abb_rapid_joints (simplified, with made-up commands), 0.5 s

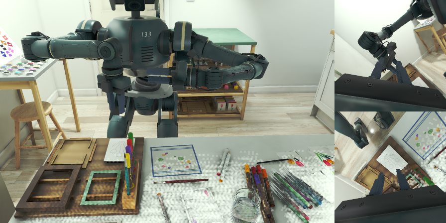R joints 97 14 -88 94 -82 94 -74, 420 6 188, 0 0 -100, 43 90 0, 34. L joints 49 71 -50 118 164 -48 43, 382 124 301, 0 -100 1, -56 -1 -83, 34. Torso joints 309. Base. Camera 1180 270 601, -87 -10 -48, -11 99 0
T_ROB_R: MoveAbsJ [97.4,14.3,-87.5,94.5,-82.2,93.7,-73.7], v10, fine, tool0;
T_ROB_R: g_MoveTo 34.5;
T_ROB_L: MoveAbsJ [49.2,70.8,-49.7,117.9,164.0,-48.3,42.8], v10, fine, tool0;
T_ROB_L: g_MoveTo 34.0;
Set_torso [309.1];
Set_base [0.0,0.0,0.0];

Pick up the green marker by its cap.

T_ROB_R: MoveAbsJ [97.4,14.3,-87.5,94.9,-82.2,93.7,-73.3], v300, fine, tool0;
T_ROB_L: MoveAbsJ [49.1,71.0,-49.7,118.2,164.1,-48.3,42.7], v300, fine, tool0;
Set_base [112.4,10.5,8.0];
